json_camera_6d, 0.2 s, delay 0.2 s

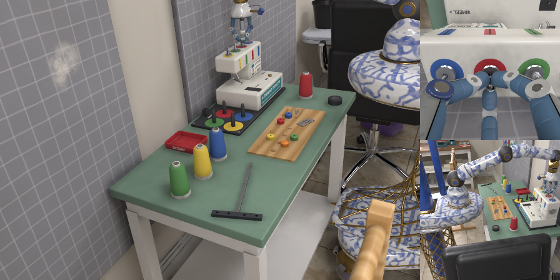R 138 -432 1677, 9 86 50, -87 31 -38, 8, tips 0 -10 147, 9 5 146, -14 8 147. Base. Camera 1470, -10 -86 -50
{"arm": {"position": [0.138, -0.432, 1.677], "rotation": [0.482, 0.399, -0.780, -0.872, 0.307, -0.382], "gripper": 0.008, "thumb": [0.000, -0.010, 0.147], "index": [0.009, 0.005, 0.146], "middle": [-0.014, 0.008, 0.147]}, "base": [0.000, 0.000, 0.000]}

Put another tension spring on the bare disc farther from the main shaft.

{"arm": {"position": [0.139, -0.424, 1.682], "rotation": [0.482, 0.399, -0.780, -0.872, 0.307, -0.382], "gripper": 0.000, "thumb": [0.000, -0.008, 0.146], "index": [0.004, 0.005, 0.144], "middle": [-0.007, 0.005, 0.143]}, "base": [0.000, 0.000, 0.000]}
